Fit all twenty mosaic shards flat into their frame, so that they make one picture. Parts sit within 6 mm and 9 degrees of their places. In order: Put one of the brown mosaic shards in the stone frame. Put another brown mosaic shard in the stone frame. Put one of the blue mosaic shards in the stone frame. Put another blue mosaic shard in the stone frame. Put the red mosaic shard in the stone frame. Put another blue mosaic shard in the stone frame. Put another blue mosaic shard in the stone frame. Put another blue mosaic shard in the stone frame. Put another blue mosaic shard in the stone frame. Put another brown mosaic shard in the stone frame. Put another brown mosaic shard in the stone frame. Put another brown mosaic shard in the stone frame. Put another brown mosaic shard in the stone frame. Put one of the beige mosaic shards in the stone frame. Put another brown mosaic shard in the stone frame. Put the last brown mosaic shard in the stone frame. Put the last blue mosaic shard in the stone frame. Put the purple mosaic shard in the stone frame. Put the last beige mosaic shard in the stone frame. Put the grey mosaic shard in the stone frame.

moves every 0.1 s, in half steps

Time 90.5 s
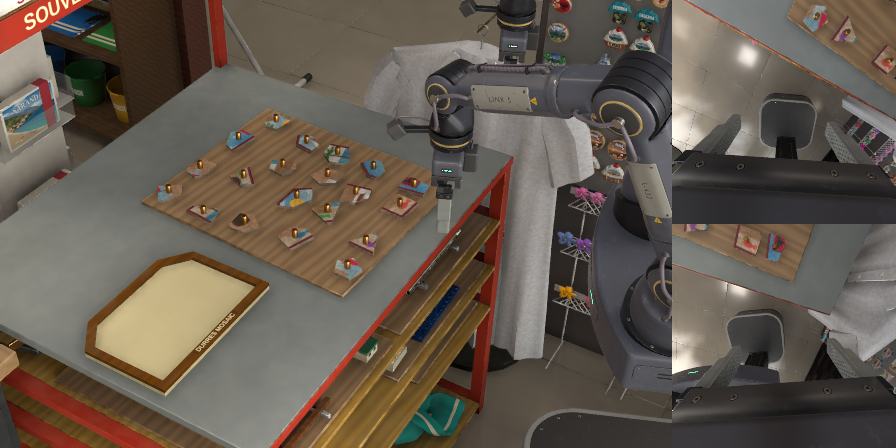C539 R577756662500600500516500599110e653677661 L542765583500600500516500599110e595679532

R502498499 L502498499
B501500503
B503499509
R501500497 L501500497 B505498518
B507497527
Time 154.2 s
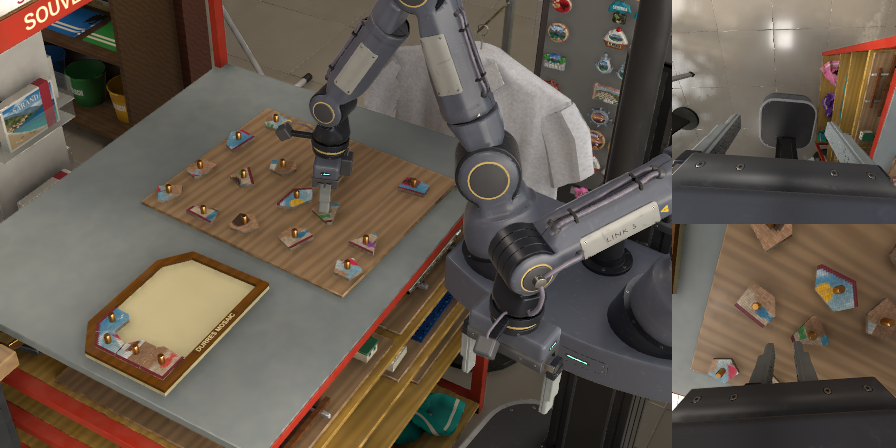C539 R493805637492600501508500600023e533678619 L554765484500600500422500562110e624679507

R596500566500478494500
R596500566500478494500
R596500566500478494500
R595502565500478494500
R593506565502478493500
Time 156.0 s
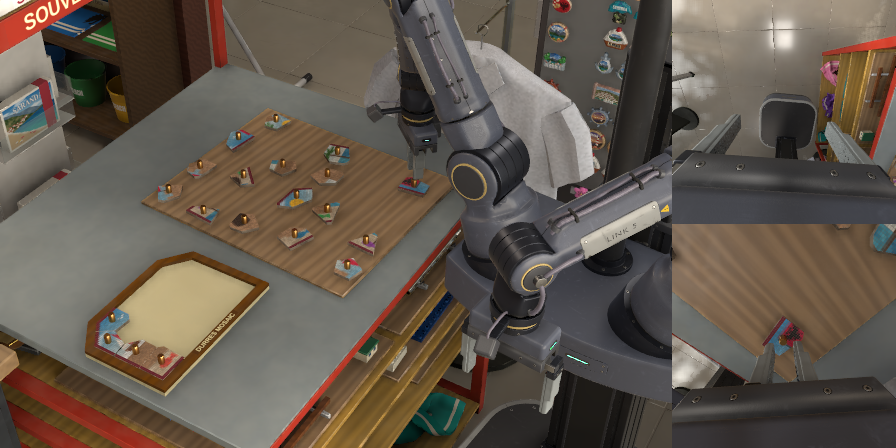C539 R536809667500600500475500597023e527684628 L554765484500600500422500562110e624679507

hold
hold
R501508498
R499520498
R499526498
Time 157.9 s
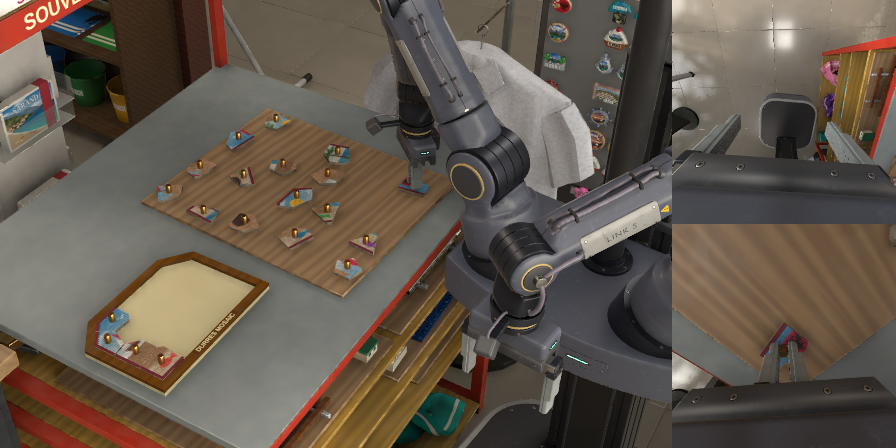C539 R535817667500600500475500597010e523688633 L554765484500600500422500562110e624679507

R502482499
R498462499
R482444486500506500500
R461440474500514500500
R439456459500524500500
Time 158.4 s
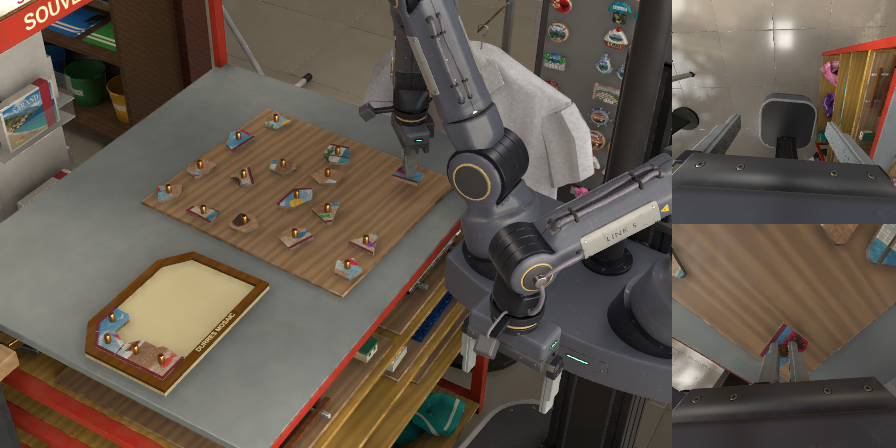C539 R531806664500600500479500598010e531680623 L554765484500600500422500562110e624679507

R423478449500530500500
R411492442498534501500
R411498442499534502500
R411498442501534502500
R413498443501534502500
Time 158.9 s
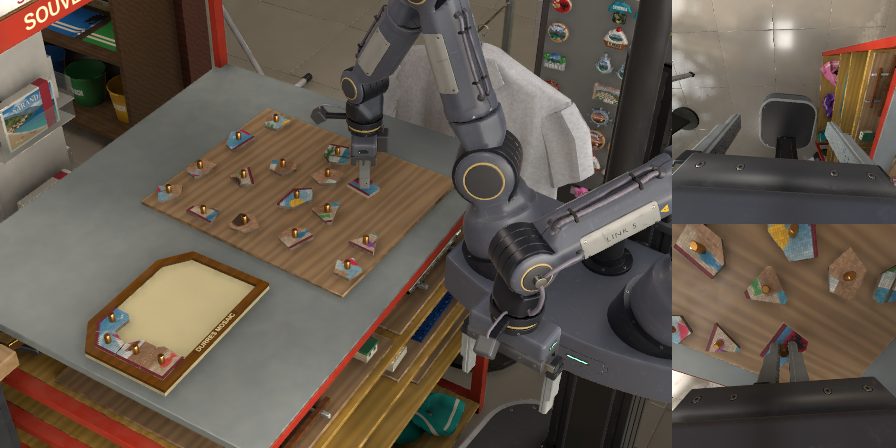C539 R507803649500600501508499600010e535678619 L554765484500600500422500562110e624679507

R413498442498536501500
R413500443498534501500
R413498443499534502500
R411498442499534502500
R413498443500534500500
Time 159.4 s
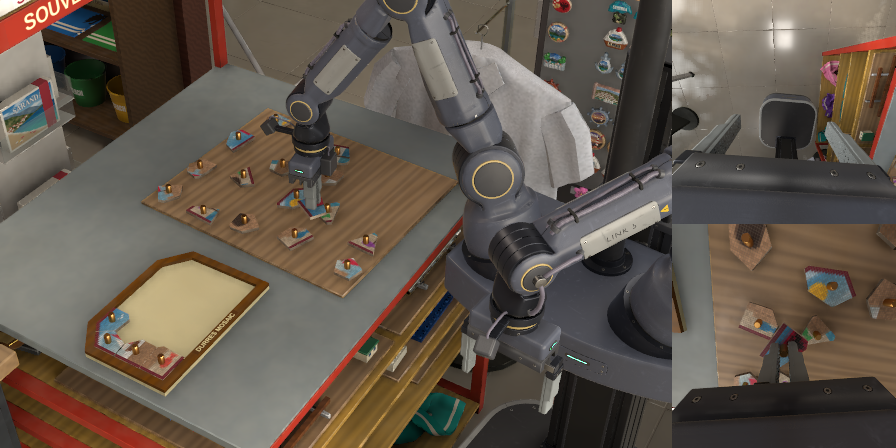C539 R483803633500600500539500592010e526681617 L554765484500600500422500562110e624679507

R415498443500534500500
R415498443499534502500e455524481
R411498444499534502500
R414498445500532500500
R413498442500534500500
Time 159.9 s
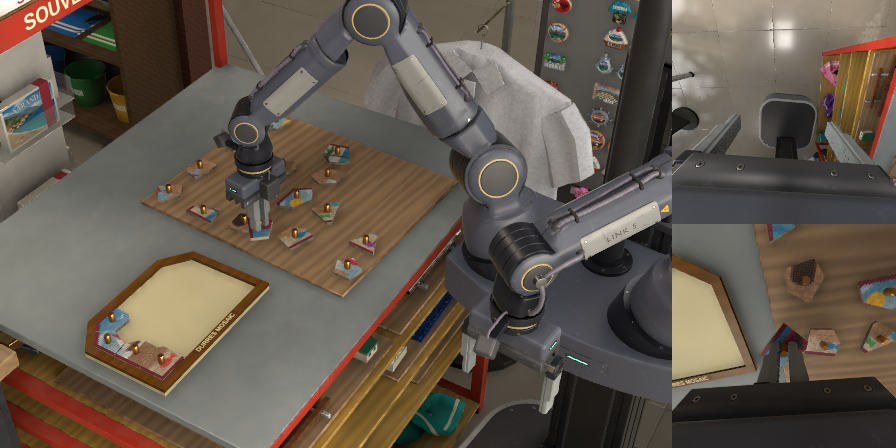C539 R458803617501600500566499575010e512688610 L554765484500600500422500562110e625679507

R415498443499534502500
R414498445499532502500
R411498444501532502500
R414498445501532502500
R413498443499534502500
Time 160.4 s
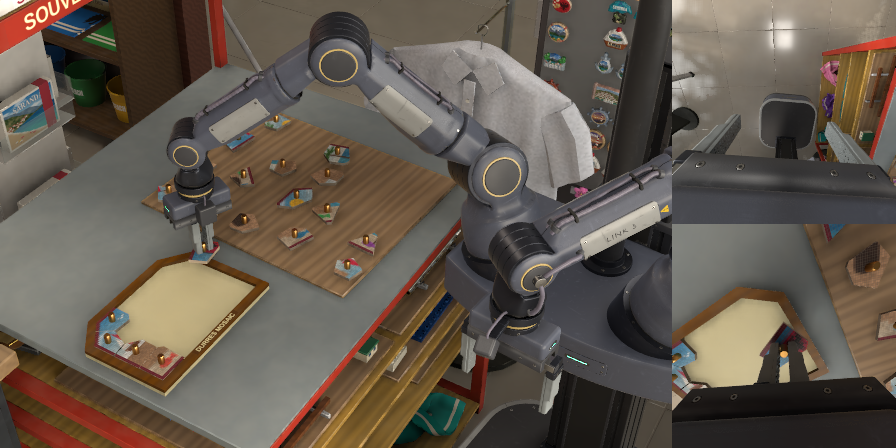C539 R433804601501600501586499551010e498700598 L554765484500600500422500562110e625679507

R413500443499532502500
R413506443501532502500
R416510447500532500500
R432516457499526502500
R447520465499520502500
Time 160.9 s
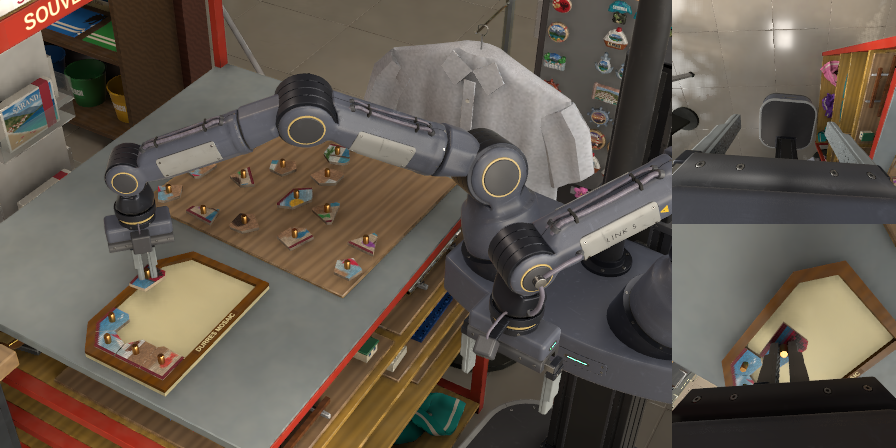C539 R411807587501600500597499523010e485722589 L554765484500600500422500562110e625679507

R467516478501512502500
R484510488501506502500
R495502495
hold
hold
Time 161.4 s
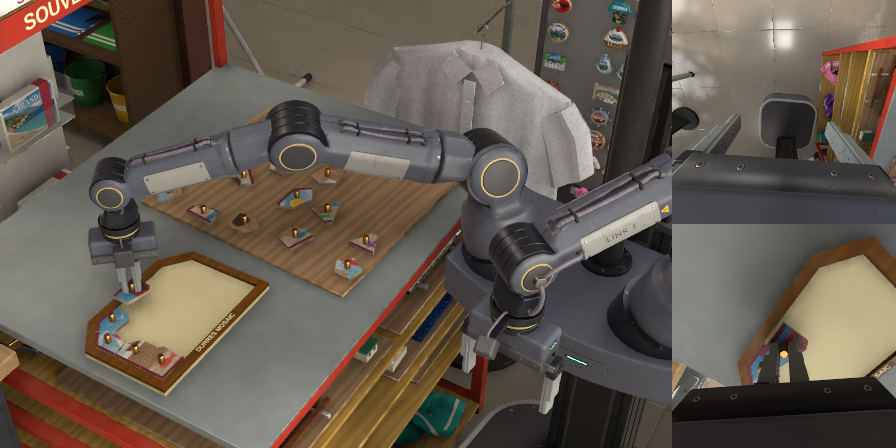C539 R405810583500600500598500517010e482731588 L554765484500600500422500562110e625679507

hold
hold
R502496501
hold
R504496501
R504496501
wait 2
R502508501500502500500
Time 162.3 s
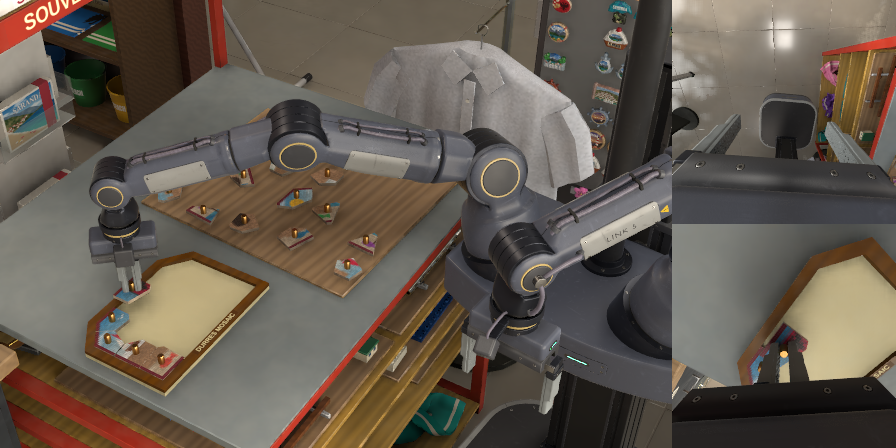C539 R405809584500600500598500517010e482731588 L554765484500600500422500562110e625679507

R502518499
R502524499
R502522499
R502516499
R500508500
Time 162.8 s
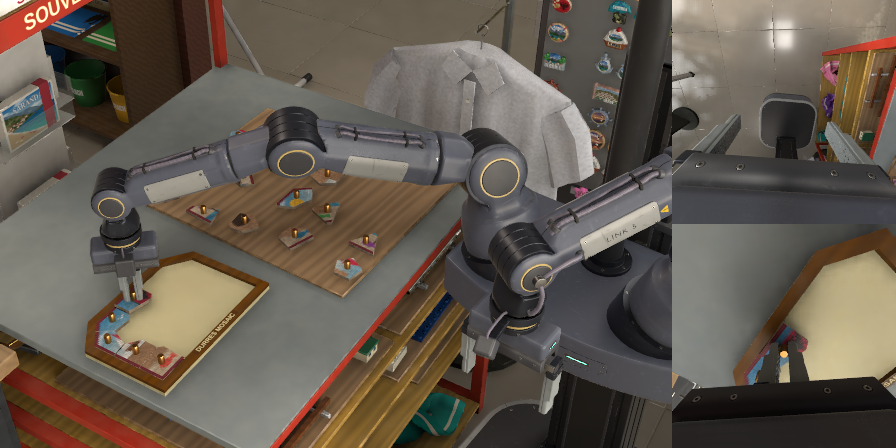C539 R405815583500600500599500517010e481734587 L554765484500600500422500562110e625679507

R500504500
R502502499500500500513
R502500501
R502498501
hold
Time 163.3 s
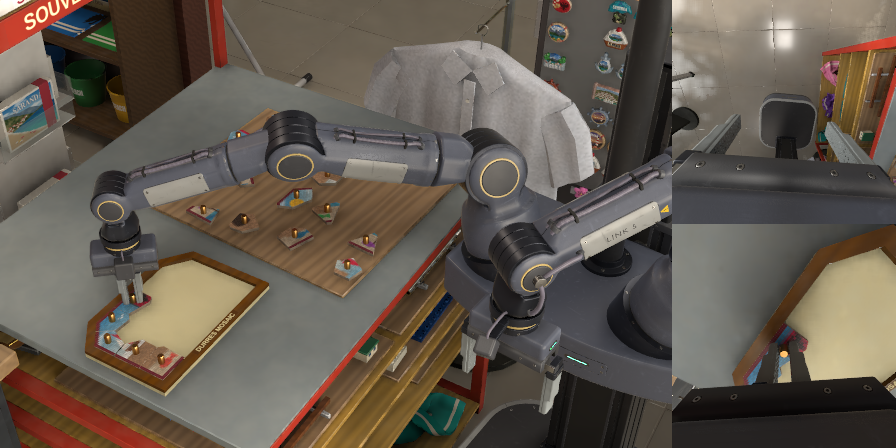C539 R405817583500600500599500517020e480736588 L554765484500600500422500562110e625679507

hold
hold
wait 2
R502480499
R505462505
R512448528500504500500
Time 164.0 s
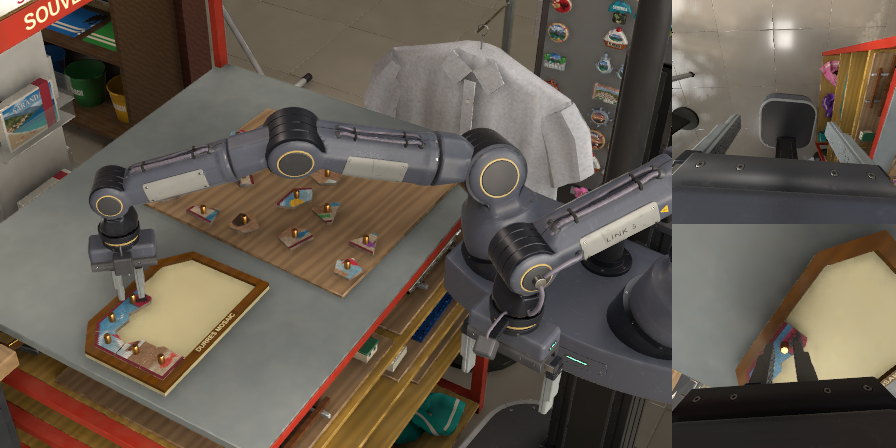C539 R405813584500600501599500517023e481733588 L554765484500600500422500562110e625679507

R519448553500508500500
R524462578502510501500
R531480595502512501500
R533492601502514499500
R533496601502514499500
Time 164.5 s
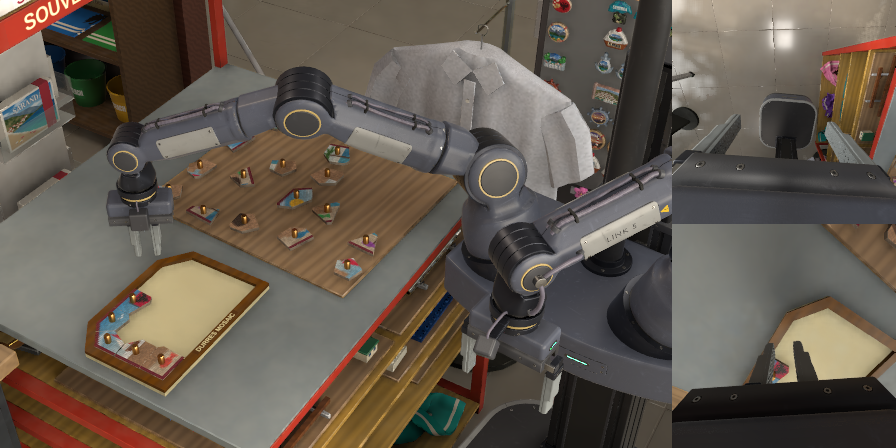C539 R411805605500600502600500506023e485720596 L554765484500600500422500562110e625679507

R533498603502514499500
R532498599502514501500
R532498599504514501500
R533496601504514499500
R533498603502514499500
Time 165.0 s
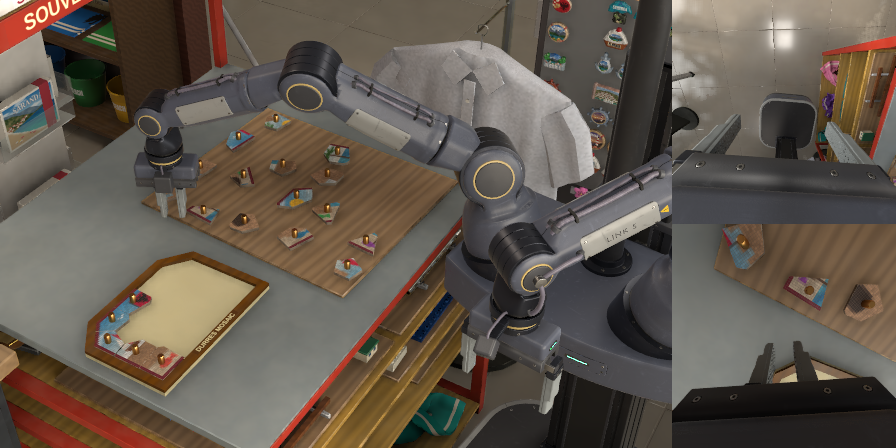C539 R420805633500600504600500493023e488715607 L554765484500600500422500562110e625679507

R531498601502514499500
R533498601502514499500
R533496603504512499500
R533496603504514501500
R533498603502514501500
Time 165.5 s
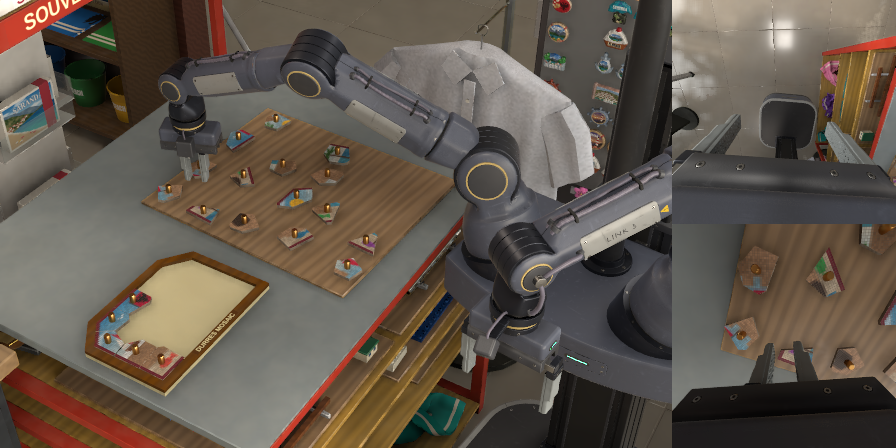C539 R428805661501600507598500480023e489716619 L554765484500600500422500562110e625679507

R533498601502514499500
R532498599502514499500
R533498601504514499500
R532500599504512499500
R532502599502512499500
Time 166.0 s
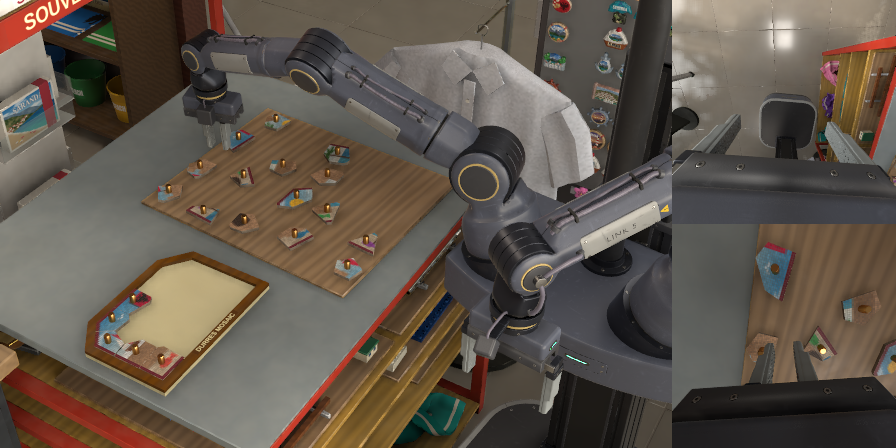C539 R436805689503600508595500467023e490724634 L554765484500600500422500562110e625679507

R532506599502514499500
R529512587502512501500
R523516566502508501500
R516512543502506499500
R508508523
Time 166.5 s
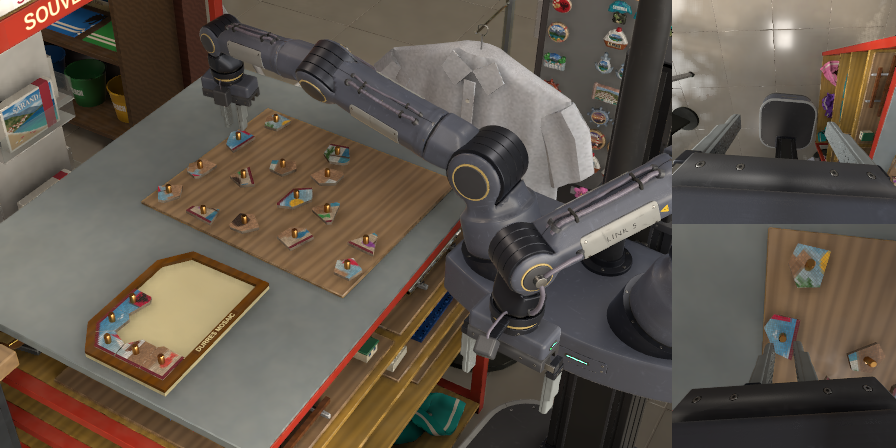C539 R442808710505599509591500458023e494739648 L554765484500600500422500562110e625679507

R505502509
hold
hold
R502498499
hold
